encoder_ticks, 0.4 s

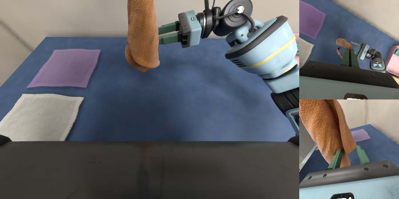R joints 100 37 -54 97 -58 52 -46, 555 -24 190, 2 97 -24, 100 -2 0, 46. L joints 169 8 -86 67 107 -104 74, 522 21 417, 41 0 -91, 20 -98 9, 3. Torso joints 294. Base. Head 0 61. Camera 214 0 376, 48 0 -88, 0 -100 0
3188,2465,1437,3155,1383,2636,1525,46,3970,2136,1066,2806,3261,867,2890,3,294,0,0,2048,2049,2743

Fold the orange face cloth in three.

3197,2429,1421,3132,1362,2622,1531,46,3971,2136,1066,2805,3261,867,2891,0,294,0,0,2048,2048,2743
